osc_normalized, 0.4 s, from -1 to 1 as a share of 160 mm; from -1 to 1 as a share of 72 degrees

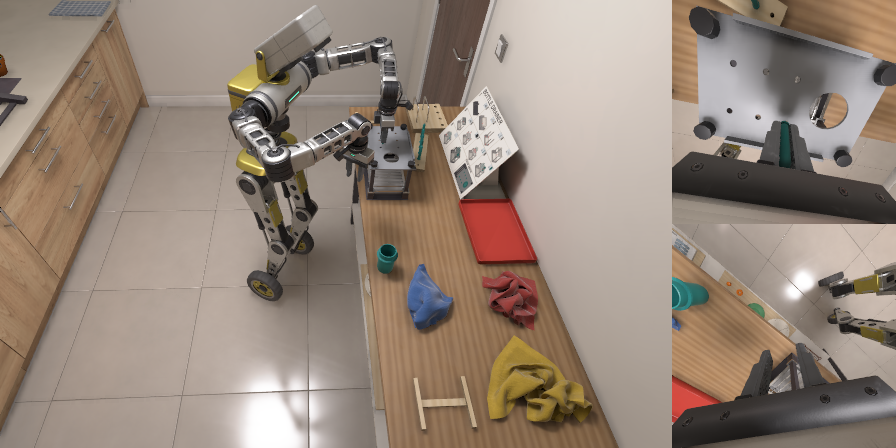R 430 -143 228, 0 0 -100, -99 14 0, 33. L 437 114 216, 0 0 -100, 47 -88 0, 11. Base. Camera 825 -1172 1238, -27 60 -76, 90 44 3

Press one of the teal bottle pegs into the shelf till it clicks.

[0.000, 0.000, 0.000, 0.000, 0.000, 0.000, 0.39, -0.022, -0.026, -0.009, 0.000, 0.000, 0.000, 1.00, 0.000, 0.000, 0.000]
